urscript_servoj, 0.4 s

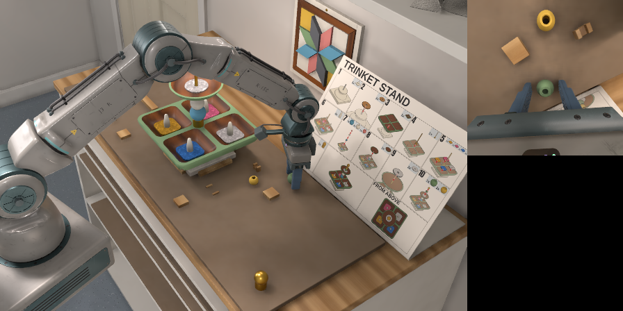R joints 21 54 -10 75 10 52 9, 617 -284 30, 0 0 -100, 67 74 0, 46. Torso joints 564. Base. Camera -283 -844 995, 58 49 -65, 64 -77 0
servoj([0.3749, 0.9367, -0.1665, 1.3113, 0.1719, 0.9056, 0.1550])
rq_move(148)
set_torso([0.564])
set_base([0.000, 0.000, 0.0000])

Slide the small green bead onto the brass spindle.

servoj([0.3748, 0.9368, -0.1664, 1.3122, 0.1720, 0.9043, 0.1549])
rq_move(250)
